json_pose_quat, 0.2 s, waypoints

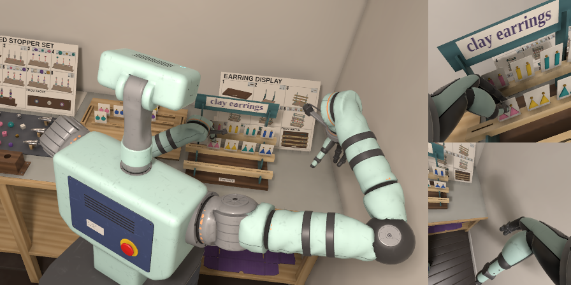R 357 -352 422, -23 13 -96, 84 -48 -26, 81, tips 13 -10 103, 18 89 104, 3 90 105. L 559 60 151, 34 -29 -90, -80 -59 -11, 0, tips 12 -32 104, 18 -44 105, 3 -45 106. Base. Camera -461 -389 1089, 69 30 -65, 49 -87 11
{"right": {"position": [0.357, -0.352, 0.422], "rotation": [0.117, -0.857, -0.498, 0.066], "gripper": 0.081, "thumb": [0.013, -0.010, 0.103], "index": [0.018, 0.089, 0.104], "middle": [0.003, 0.090, 0.105]}, "left": {"position": [0.559, 0.060, 0.151], "rotation": [0.051, 0.864, -0.449, 0.221], "gripper": 0.000, "thumb": [0.012, -0.032, 0.104], "index": [0.018, -0.044, 0.105], "middle": [0.003, -0.045, 0.106]}, "base": [0.000, 0.000, 0.000]}

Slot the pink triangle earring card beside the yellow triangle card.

{"right": {"position": [0.358, -0.352, 0.422], "rotation": [0.114, -0.855, -0.502, 0.067]}, "left": {"position": [0.559, 0.059, 0.151], "gripper": 0.014, "thumb": [0.012, -0.026, 0.104], "index": [0.018, -0.052, 0.105], "middle": [0.003, -0.053, 0.106]}, "base": [0.000, -0.001, 0.001]}
